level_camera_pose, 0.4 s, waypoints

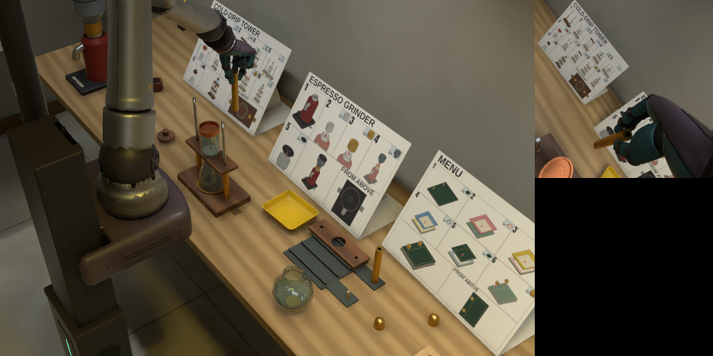R -88 1013 1579, 0 100 -1, 53 0 85, 9, tips 14 32 124, 24 55 126, 6 57 125, -10 42 56, -22 42 51. Base. Camera 1377, 0 65 76, 100 0 0
R478753645500600499553500585009t500500500i500500500m500500500r500500500l500500500 B500500500

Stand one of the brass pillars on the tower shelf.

R449743649501600500539500592000t502511497i499493498m500495498l501500500
